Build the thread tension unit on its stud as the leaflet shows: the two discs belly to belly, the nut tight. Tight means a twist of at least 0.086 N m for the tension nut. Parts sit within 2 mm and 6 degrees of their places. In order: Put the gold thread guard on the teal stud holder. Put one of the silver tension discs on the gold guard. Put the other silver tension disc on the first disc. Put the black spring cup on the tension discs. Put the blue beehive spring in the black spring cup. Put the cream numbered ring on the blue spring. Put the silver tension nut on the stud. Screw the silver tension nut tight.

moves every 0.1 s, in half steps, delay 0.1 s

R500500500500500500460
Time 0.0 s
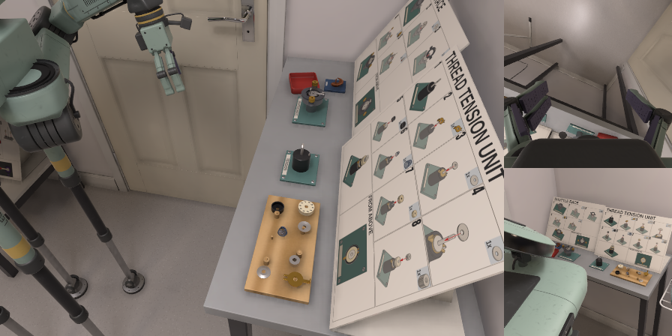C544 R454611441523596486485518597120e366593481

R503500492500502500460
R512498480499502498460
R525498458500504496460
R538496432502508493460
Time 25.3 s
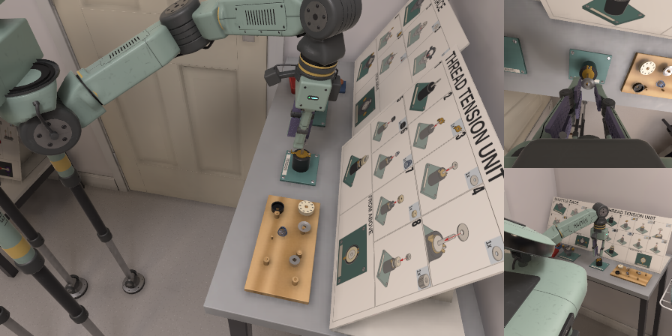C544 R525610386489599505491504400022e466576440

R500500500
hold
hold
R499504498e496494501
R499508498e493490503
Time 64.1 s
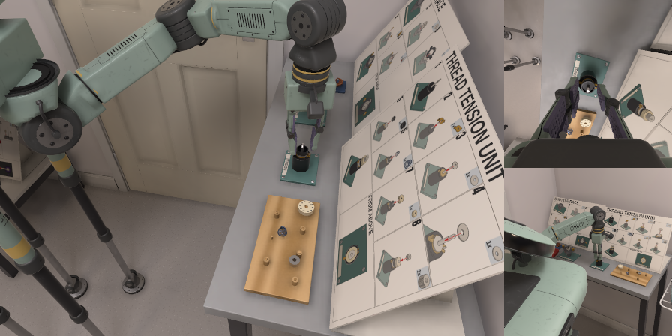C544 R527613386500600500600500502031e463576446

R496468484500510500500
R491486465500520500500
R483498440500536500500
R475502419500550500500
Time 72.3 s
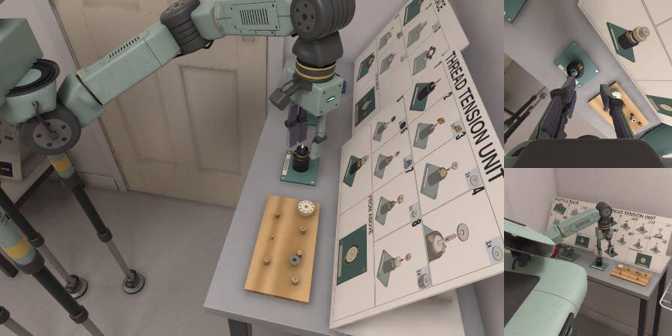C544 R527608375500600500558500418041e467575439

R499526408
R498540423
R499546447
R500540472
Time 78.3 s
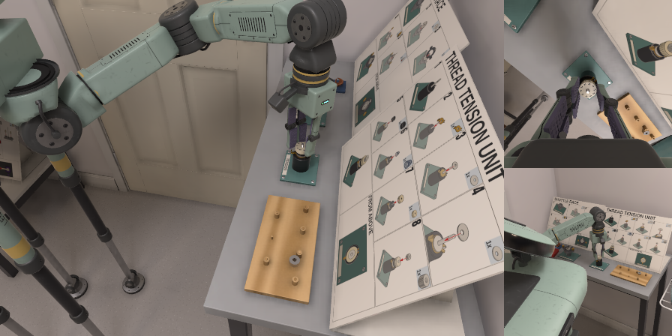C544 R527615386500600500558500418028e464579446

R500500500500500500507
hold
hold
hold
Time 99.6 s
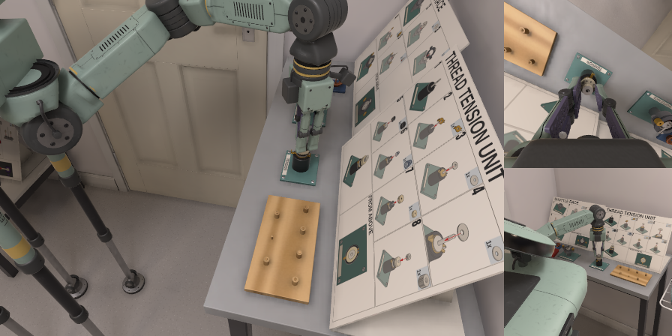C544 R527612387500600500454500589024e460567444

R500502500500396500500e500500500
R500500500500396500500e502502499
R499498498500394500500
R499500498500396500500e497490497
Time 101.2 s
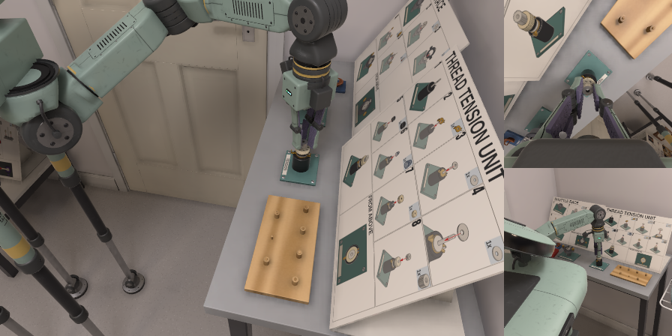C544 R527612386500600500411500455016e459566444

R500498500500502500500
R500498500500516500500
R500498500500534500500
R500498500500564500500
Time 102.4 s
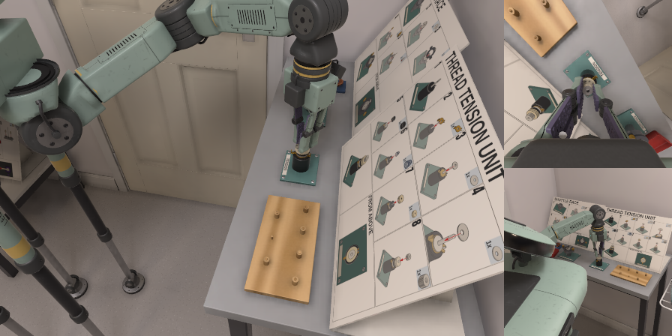C544 R527612386500600500445500584016e463576445

R500498500500604500500e498498501
R500498500500606500500
R500498500500606500500
R500498500500604500500e497494499
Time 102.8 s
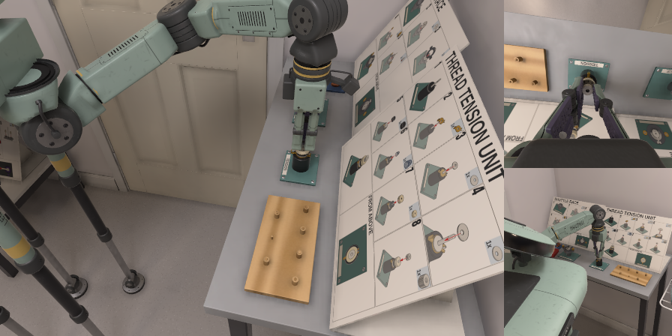C544 R527612386500600500522500598016e464577445

R500498500500606500500
R500498500500604500500
R500498500500606500500e501496497
R500498500500604500500e496486500
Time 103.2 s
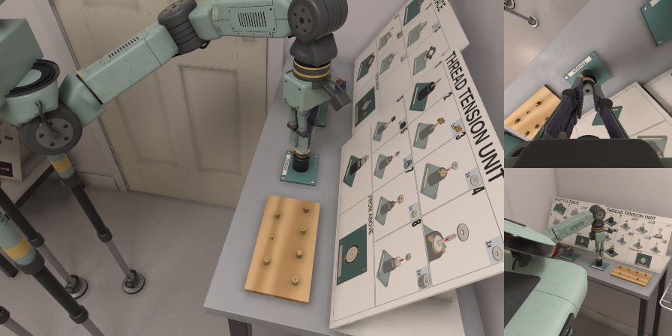C544 R527612386500600500585500553016e464578445

R500498500500606500500
R500498500500606500500
R500498500500606500500e497494499
R500498500500606500500
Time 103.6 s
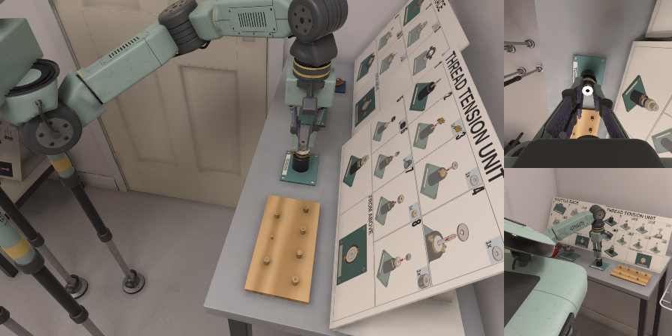C544 R527612386500600500597500477016e464578445

R500498500502602499500
R500498500500606500500e499494498
R500498500500606500500e494486500
R501498502500606500500
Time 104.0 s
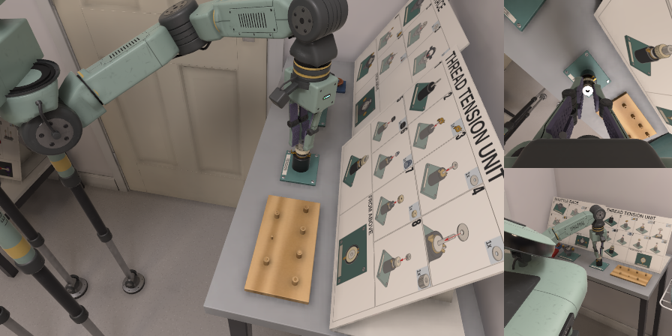C544 R527612386500600500552500415016e464578445

R501498502500606500500
R500498500500606500500
R500498500499596498500e501504502
R501498502499562498500
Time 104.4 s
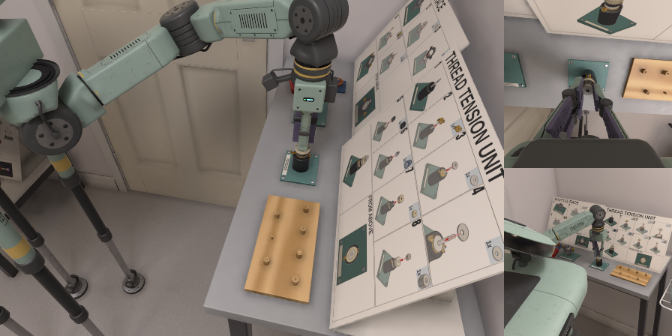C544 R527612386499600500475500403016e465580445

hold
hold
hold
R500498500500500500510
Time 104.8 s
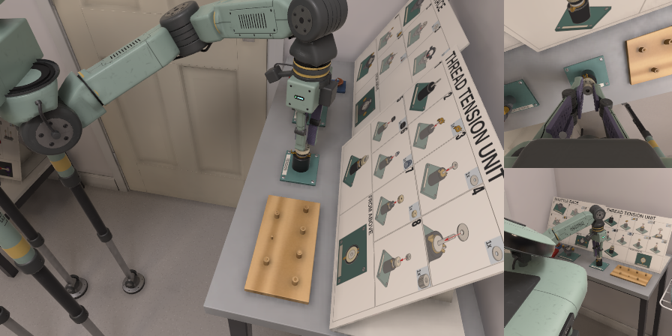C544 R527612386500600500449500414016e465579445

R500498500500500500508
hold
R500500500
R500500500502490499500
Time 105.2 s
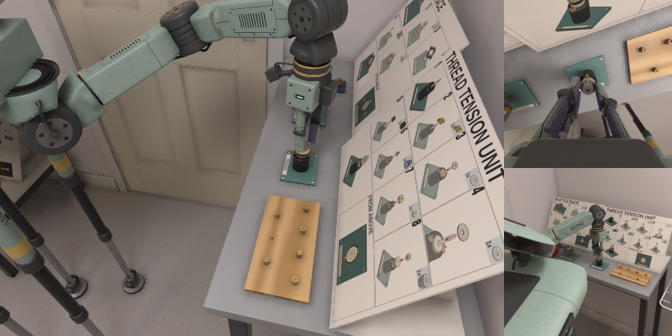C544 R527612386500600500449500414026e465579445

R500502500500476500500
R500502500500450500500
R500502500500420500500
R500500500500404500500
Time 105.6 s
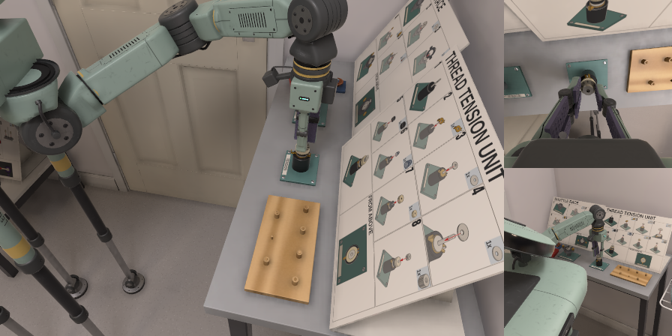C544 R527613386500600500484500401024e464578445

R500498500500396500500
R500500500500394500500e489472498
R501500502500394500500
R500498500500396500500
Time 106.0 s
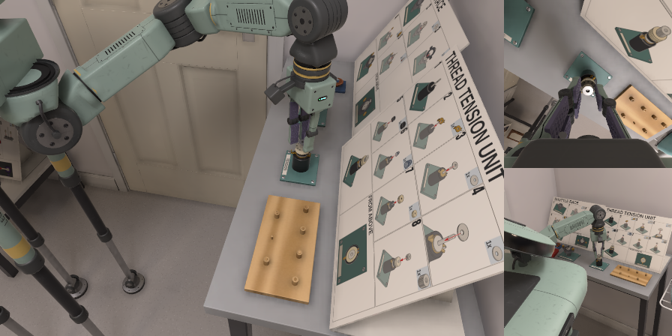C544 R527613386500600500551500414024e462574445

R500500500500396500500
R500500500499396498500
R501500502499396498500e490486502
R501500502498398501500e500500500
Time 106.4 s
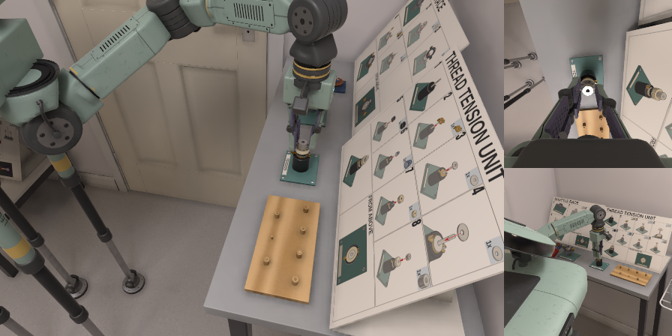C544 R527612386500600500597500476024e460568444

R500500500498396501500
R499500498500394500500e500500500
R500498500500394500500e501504502
R500500500500396500500e502502499
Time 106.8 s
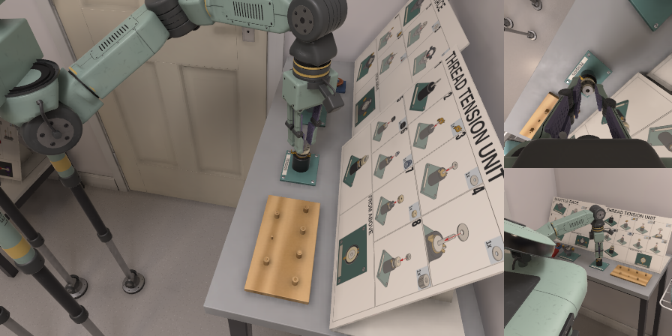C544 R527612386500600500585500552024e460568444

R500500500500394500500e503504501
R499500498500396500500
R500500500500396500500e500500500
R500500500500396500500e500502500
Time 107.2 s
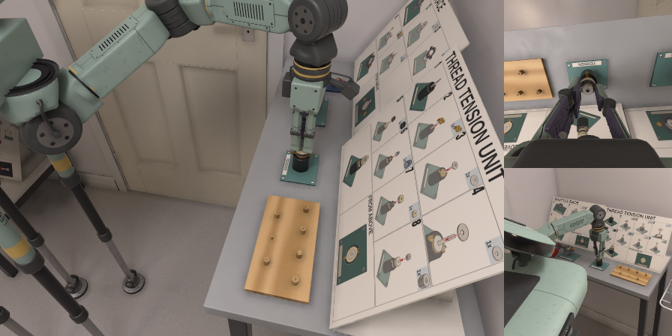C544 R527612386500600500522500598024e460567444

R500502500500396500500e500502500
R500500500500396500500e501504502
R500500500500394500500
R500500500500394500500e500500500
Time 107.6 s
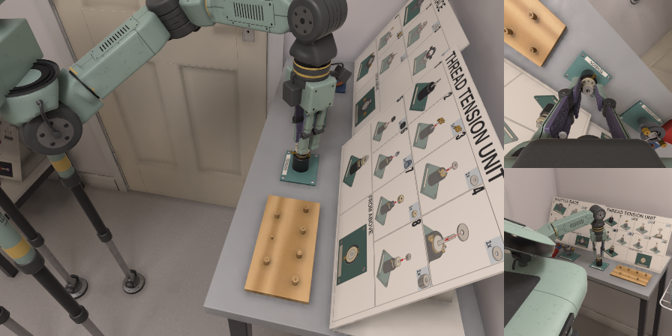C544 R527613386500600500437500578024e460567444

R498498501500396500500e501504502
R500500500500396500500
R500500500500396500500e500500500
R499500498500394500500
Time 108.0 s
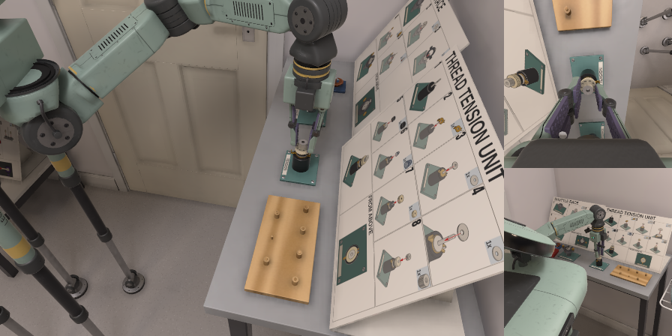C544 R527612386500600500402500520024e459567444

R500502500498396501500e495488498
R500498500500418500500
R500498500500460500500
hold
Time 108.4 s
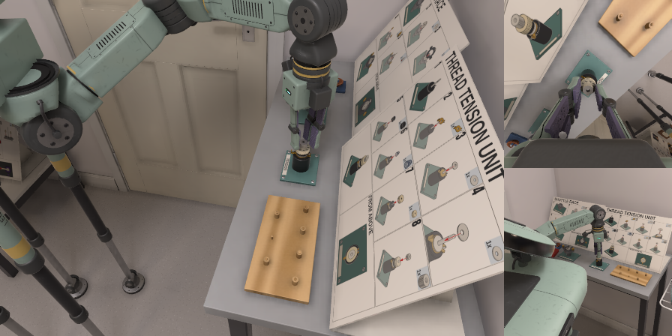C544 R527612386500600500411500455024e458565443

hold
hold
R500500500500502500487
hold
R500500500500500500500
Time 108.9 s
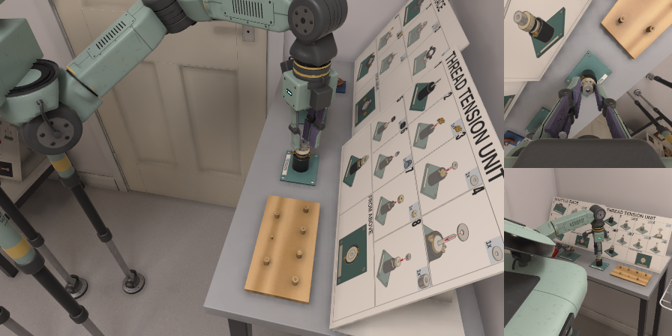C544 R527612386500600500411500455023e458565443

hold
hold
hold
R500500500500508500500
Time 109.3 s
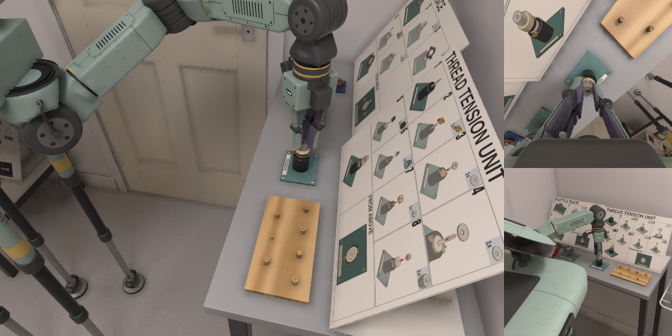C544 R527612386500600500411500455016e458565443

R500500500500522500500
R500500500500550500500
R501500502500580500500
R501500502500598500500
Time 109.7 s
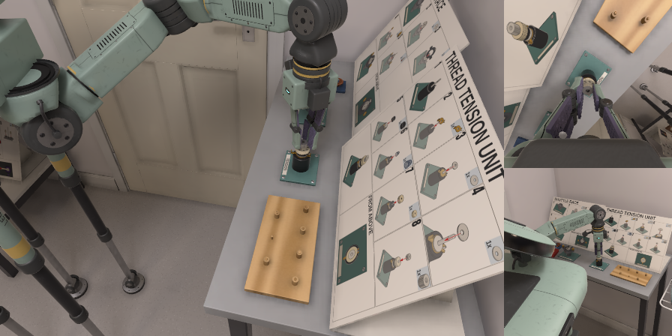C544 R527612386500600500404500473016e459566444

R500500500500604500500
R500500500500604500500
R500500500500604500500
R500500500500602500500
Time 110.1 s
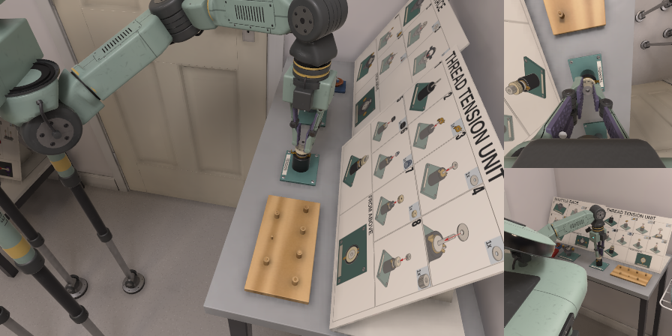C544 R527612386500600500412500548016e461571445

R500500500500604500500e511528502
R500500500500606500500
R500500500500606500500
R500500500498604501500e502502499
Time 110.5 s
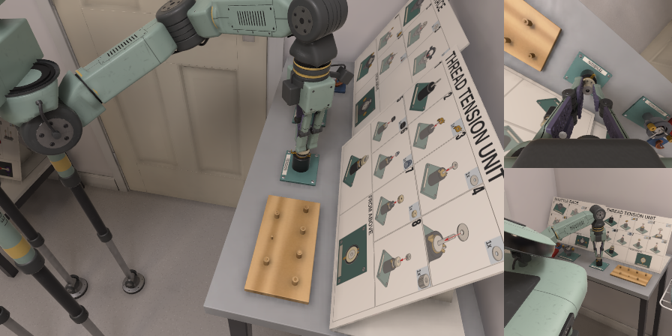C544 R527612386500600500473500596016e463577445

R500500500498604501500e498494501
R500500500500606500500
R500500500500604500500e502504499
R500500500500604500500e497492499
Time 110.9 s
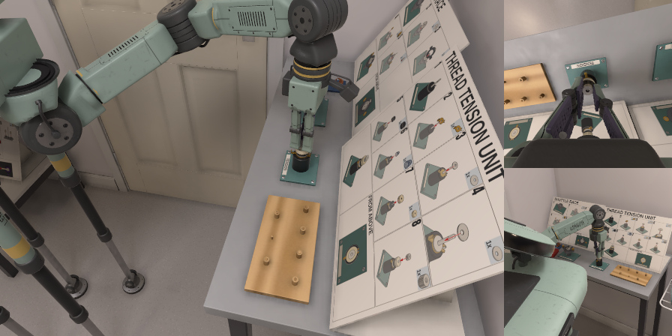C544 R527612386500600500550500587016e464577445

R500500500500604500500
R500500500500606500500
R500500500500604500500e497494499
R500500500500606500500
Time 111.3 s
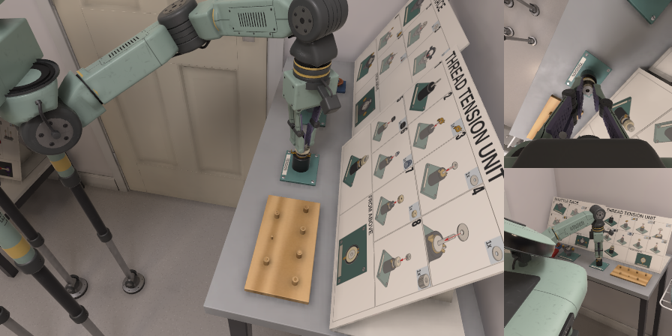C544 R527612386500600500596500527016e464578445

R500500500500604500500
R500500500500606500500e502502499
R500500500500604500500e496488500
R500500500500604500500
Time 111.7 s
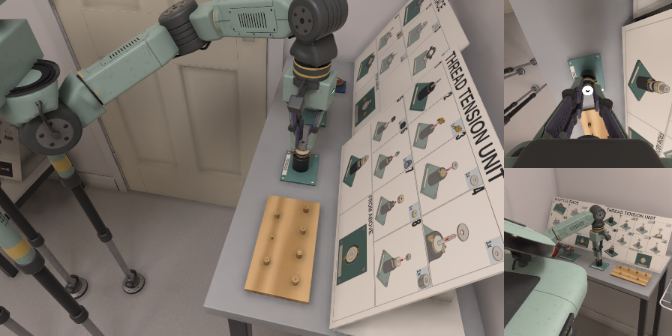C544 R527613386500600500586500449016e464578445

R500498500500606500500
R500498500500604500500e496492501
R500498500500606500500
R500498500500604500500
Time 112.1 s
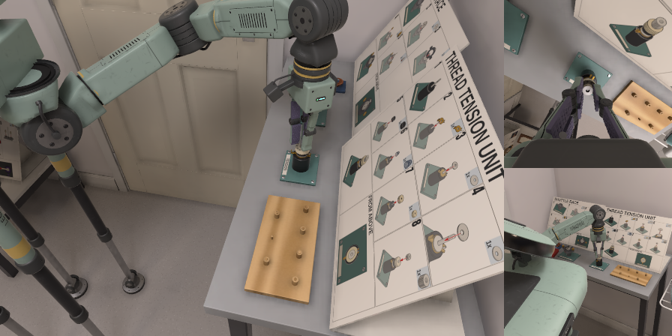C544 R527613386500600500524500403016e464577445

R500498500500604500500
R501498502499580498500
R501498502499540498500
hold
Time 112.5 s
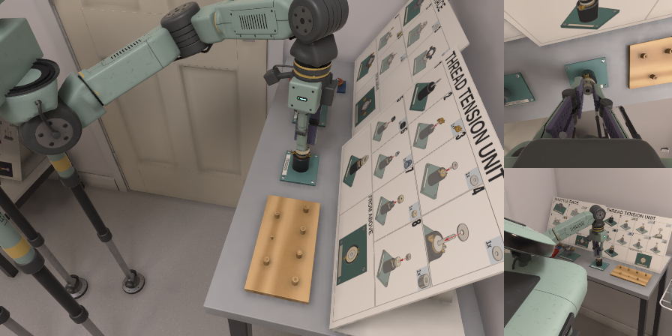C544 R527613386500600500454500411016e465580445

hold
R500498500500500500510
R500498500500500500508
hold
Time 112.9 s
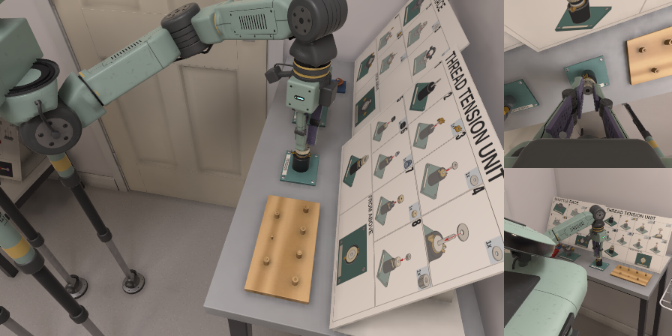C544 R527612386500600500449500414017e465581445

hold
R500502500500496500500
R500502500500484500500
R500502500500466500500
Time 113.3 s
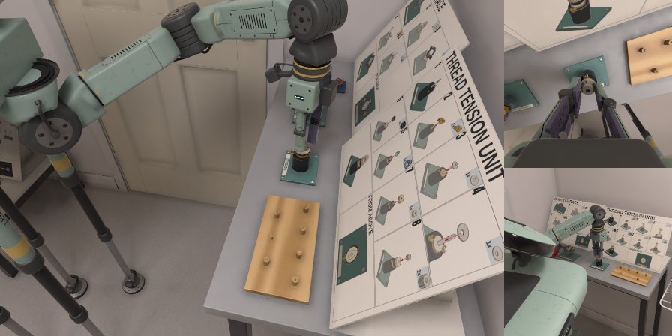C544 R527612386500600500450500413024e465580445

R500500500500436500500
R500500500500410500500
R500500500500396500500e489474500
R500500500500392500500
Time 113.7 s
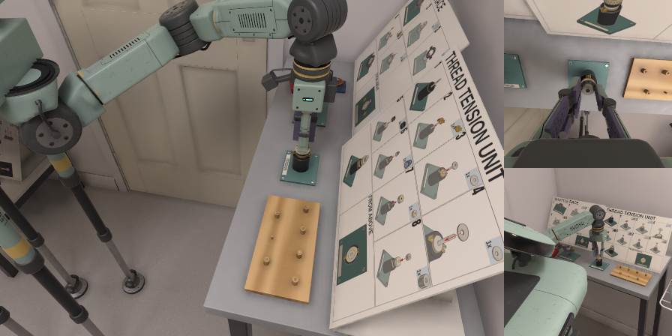C544 R527613386500600500504500400024e463577445

R500498500500396500500
R501500502500396500500
R501500502500394500500
R500500500500394500500
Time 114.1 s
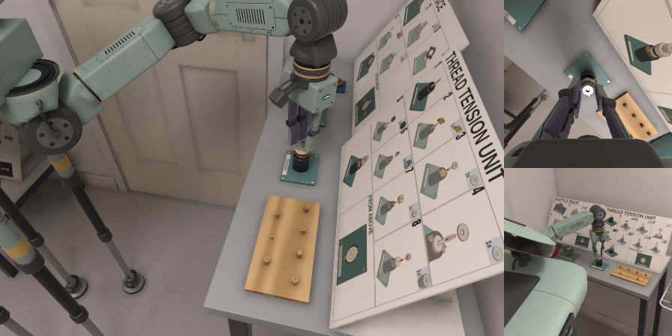C544 R527613386500600500566500425024e462573445

R500500500498394501500
R501500502500396500500
R500500500500396500500e496492500
R499498498499396498500
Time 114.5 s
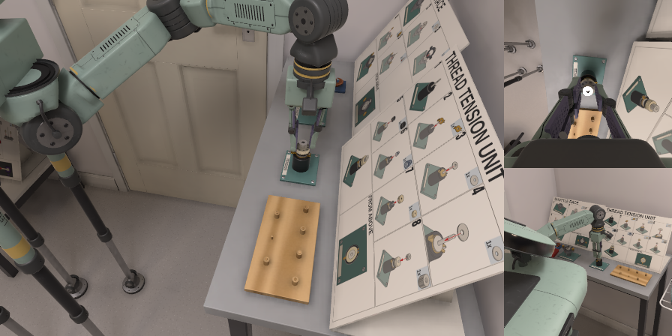C544 R527613387500600500600500496024e460568444

R500500500500396500500e501504502
R500500500500394500500e503508501
R500502500500396500500
R500500500500394500500e500500500
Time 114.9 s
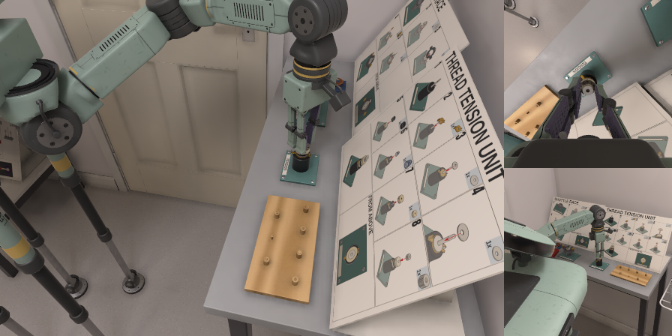C544 R527613386500600500573500569024e460568444

R500498500500394500500
R500502500500394500500e503506501
R500500500500394500500e503508503
R500500500500396500500
